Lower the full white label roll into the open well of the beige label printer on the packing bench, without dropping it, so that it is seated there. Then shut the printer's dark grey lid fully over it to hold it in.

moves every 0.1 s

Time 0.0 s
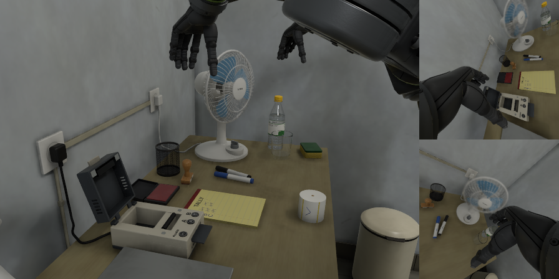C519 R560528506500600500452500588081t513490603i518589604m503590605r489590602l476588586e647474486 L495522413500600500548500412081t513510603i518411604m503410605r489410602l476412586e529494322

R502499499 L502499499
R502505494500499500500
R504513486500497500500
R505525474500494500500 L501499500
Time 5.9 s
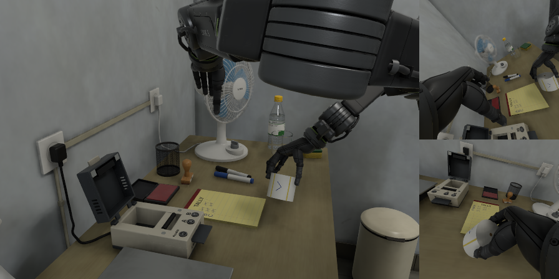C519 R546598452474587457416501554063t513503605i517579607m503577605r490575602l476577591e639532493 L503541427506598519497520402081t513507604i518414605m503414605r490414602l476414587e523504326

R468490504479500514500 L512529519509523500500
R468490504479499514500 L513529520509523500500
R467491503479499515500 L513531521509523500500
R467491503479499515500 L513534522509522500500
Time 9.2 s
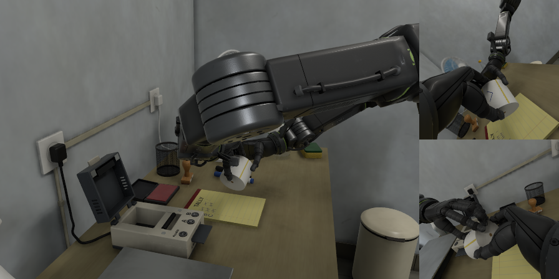C519 R519589454452537421415500552064t513502605i518579607m503577605r490575602l476577591e627541482 L516587447524589539457546422064t513498605i517420607m503422605r490422602l477425592e509523350

Lt500495500i500492498m500505500r500505500l500504500
Lt500495500m500505500r500505500l500503500
Lt499500500m500505500r500501500l500503499
Lt500494501i500502501m500501500r500499500l500493499
Rt501513500i499496500m501492499 Lt501484500i500507502m500503500
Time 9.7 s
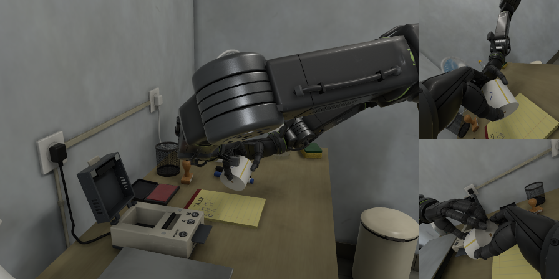C519 R519589454452537421415500552064t513502605i518579607m503576605r490575602l476577591e627541482 L516587447524589539457546422065t513497605i517413605m503425606r490425602l477429592e508523350

Rt500504500i500499500m500498500 Lt501475498i500512503m500505500r500501500
Rt500499500i500501500m500501500r500501500l500501500 Li500510502m500507499r500503500
Rm500502500r500502500l500502499 Li500507501m500509499r500505500
Rt500499501i500502500m500503500r500503500
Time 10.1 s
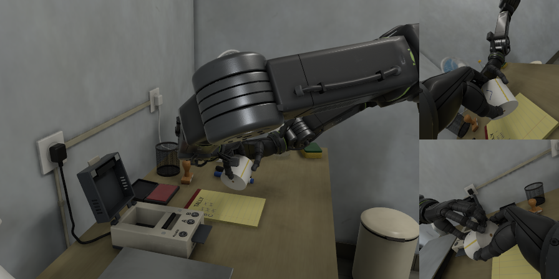C519 R519589454452537421415500552067t512500605i518580607m503578605r490576602l477578591e627541482 L516587446524589539457546422058t514493605i518422607m503423606r489423602l477423591e509523350

Rt500498501m500503500r500503500l500503499 Li500504500
Rt500493499i500502499m500508500r500508500l499508496 Lm500510499
Rt501492498i500505499m501510500r500509500l500508496 Lt499479497r501505500
Rt500491497i500508498l500506497
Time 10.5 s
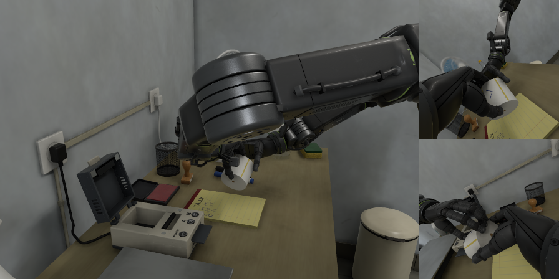C519 R519589454452537421415500552077t513494605i517582607m503585606r490584602l477582589e627541482 L516587446524589539457546422057t514493605i517422607m503424606r489424602l477423591e508523350

Rt500495499i500510497r500506500l500506497
Ri500506498
Ri500501499
Rt500501500i500499500
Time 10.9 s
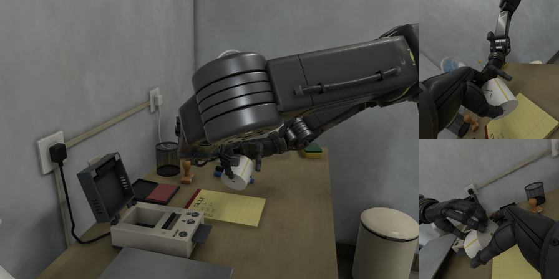C519 R519589454452537421415500552081t513489603i518590604m504589605r489590602l477587586e627541482 L516587447524589539457546422057t514493605i517422607m503423606r490424602l477423591e509523350

hold
R502498501 L501498498t497480497m501510499
R504497504 L497495492
R507495508 L493492486e503495490
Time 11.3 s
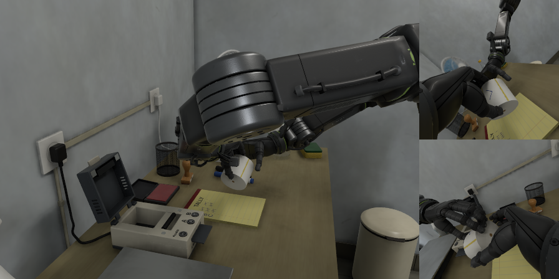C519 R520589454452537421415500552081t513490603i518589604m504589605r489590602l477588586e627541483 L515587446524589539457546422057t513493605i517422607m503423606r490424602l477423591e509522349

R510493513e509496508 L483489479498498501500e505491487
R514489519e513491513 L471489473494496503500
R518486525e514485516 L459491471489494506500
R521483532e515478518 L451494472485492507500
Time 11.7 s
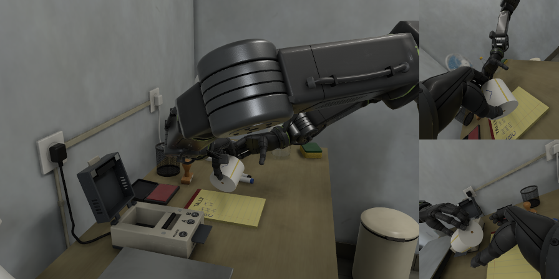C519 R523586460452537421415500552081t513490603i518589604m504589605r489590602l477588586e631539487 L507584438521591535459541419057t513493605i518422607m503423606r490424602l477423591e510518345

R522484533 L446497474482491508500
R520485531 L444498476481490509500
R517487525 L443500477480490509500
R514489519 L442501478481490509500
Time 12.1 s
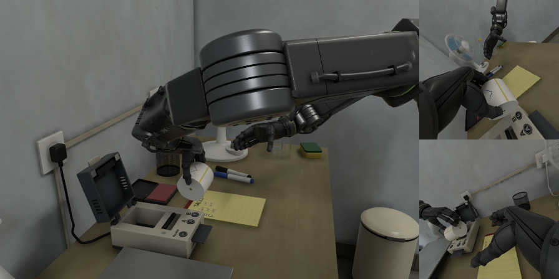C519 R529582470452537421415500552081t513490603i518589604m504589605r489590602l477588586e636532492 L488584430509598517465519409057t513493605i518422607m503423606r490424602l477423591e510516344

R510492512e504492505 L441505483483492508500e495525516
Re501495502 L441510491487494507500
L448515498492495505500
L460515503496497503500
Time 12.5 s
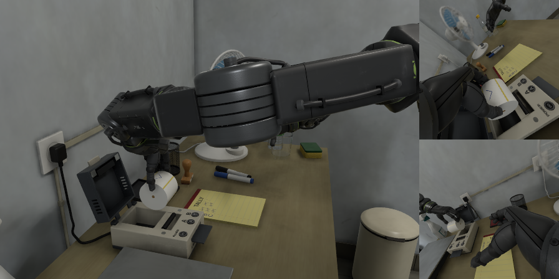C519 R532580474452537421415500552081t513490603i518589604m504589605r489590602l477588586e638529494 L471586425502600502470503405057t513493605i518422607m503423606r490423602l477423591e508525351

L475511504
R502499500 L488505504
hold
L501500501
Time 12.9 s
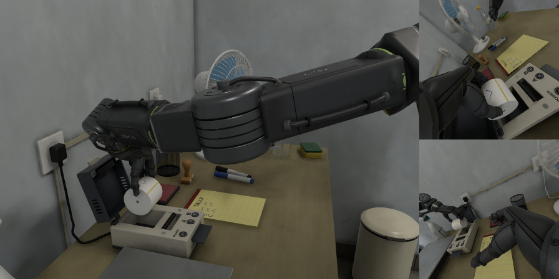C519 R531580474452537421415500552081t513490603i518589604m504589605r489590602l477588586e638529494 L461590426500600500472500404057t513493605i518422607m503423606r490423602l477423591e508531357

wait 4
L502498499500500500500
hold
hold
hold
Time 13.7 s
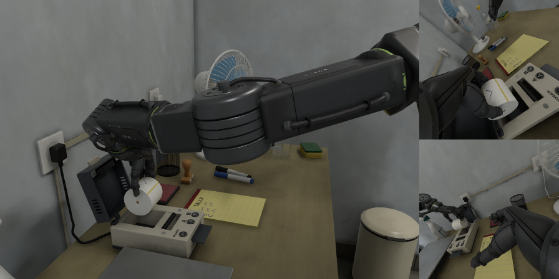C519 R531580474452537421415500552081t513490603i518589604m504589605r489590602l477588586e638529494 L462590426500600500472500404057t513493605i518422607m503423606r490423602l477423591e508532357

hold
hold
L502498500
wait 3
L501500499
L500508498500501500500
L500517497
L500525498
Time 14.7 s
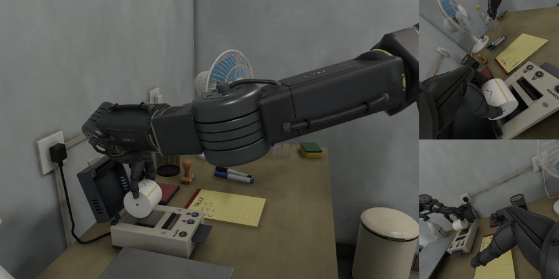C519 R531580474452537421415500552081t513490603i518589604m504589605r489590602l477588586e638529494 L461592426500600500472500404057t513493605i518422607m504423606r490423602l477423591e508533359

L501530499
L501530499
L502528499t500480498i500503501
L502522499
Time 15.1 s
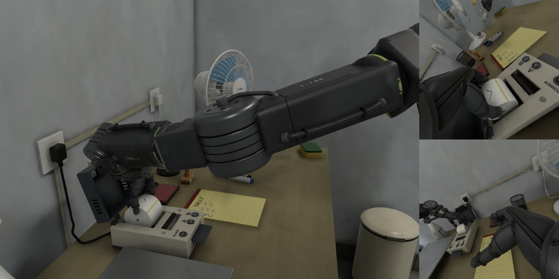C519 R531580474452537421415500552081t513490603i518589604m504589605r489590602l477588586e638529494 L461603426500600500471500404057t513493605i518422607m503423606r490423602l477423591e509538362

L502517499
hold
hold
hold
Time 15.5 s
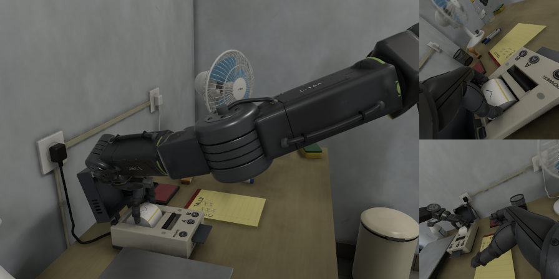C519 R531580474452537421415500552081t513490603i518589604m504589605r489590602l477588586e638529494 L461607426500600500471500404058t513493605i518422607m503423606r490424602l477423591e509541363

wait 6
L502500500t499489499i500502500m500506499r500503500
Lt500499500i500501500m500501500r500501500
Lt500501500i500499500m500499500r500499500
Lt500501500i500498500m500498500r500498500l500498499
